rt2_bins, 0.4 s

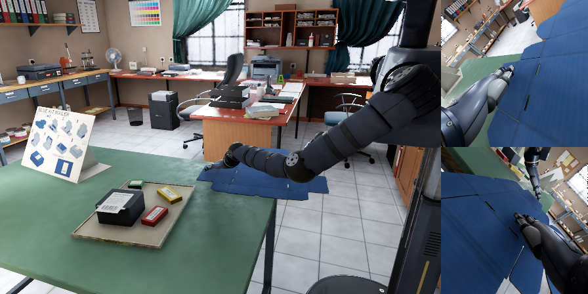R 379 -168 797, 13 5 -99, 90 41 14, 29, tips 56 104 74, 27 143 97, 5 152 103, -18 145 98, -39 121 88. L 645 -13 815, 6 -5 -100, -79 61 -8, 30, tips 55 -104 74, 27 -143 97, 4 -153 102, -17 -145 98, -40 -123 85. Base. Camera 258 1043 1425, 33 -87 -37, -94 -35 -1

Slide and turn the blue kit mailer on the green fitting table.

0 127 127 128 128 128 128 217 128 128 128 128 128 128 128 128 128 128 128 128 128 128 128 137 131 113 129 127 125 177 128 128 128 128 128 128 128 128 128 128 128 128 128 128 128 128 128 128
